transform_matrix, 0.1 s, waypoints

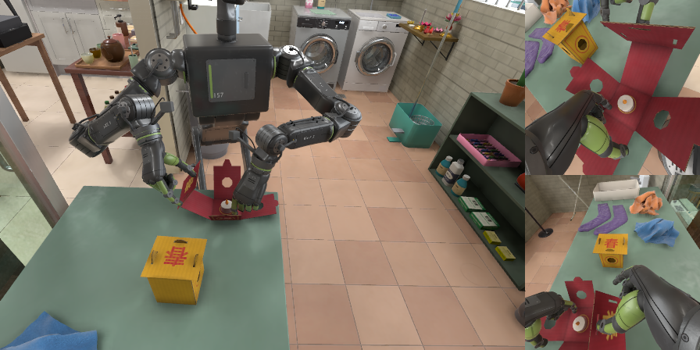R 459 -192 130, 10 62 -78, 86 -44 -24, 52, tips 15 1 124, 15 92 125, 6 43 74, -10 40 66, -21 39 60. L 445 -33 28, -33 7 -94, -68 67 29, 52, tips 15 -1 125, 15 -92 125, 6 -44 75, -10 -40 66, -21 -39 60. Base. Camera 1010 -164 619, -73 24 -64, 26 96 6
right matrix: 0.494 0.864 0.100 0.459 0.649 -0.443 0.619 -0.192 0.579 -0.241 -0.779 0.130; gripper: 0.052; thumb: 0.015 0.001 0.124; index: 0.015 0.092 0.125; middle: 0.006 0.043 0.074; ring: -0.010 0.040 0.066; little: -0.021 0.039 0.060
left matrix: -0.654 -0.680 -0.330 0.445 -0.736 0.674 0.069 -0.033 0.176 0.288 -0.941 0.028; gripper: 0.052; thumb: 0.015 -0.001 0.125; index: 0.015 -0.092 0.125; middle: 0.006 -0.044 0.075; ring: -0.010 -0.040 0.066; little: -0.021 -0.039 0.060
base: 0.000 0.000 0.000

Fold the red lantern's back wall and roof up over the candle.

right matrix: 0.388 0.908 0.159 0.451 0.633 -0.388 0.670 -0.221 0.670 -0.160 -0.725 0.121; index: 0.015 0.091 0.125; middle: 0.006 0.043 0.073
left matrix: -0.654 -0.676 -0.340 0.443 -0.736 0.672 0.078 -0.031 0.175 0.301 -0.937 0.024; thumb: 0.015 -0.001 0.124
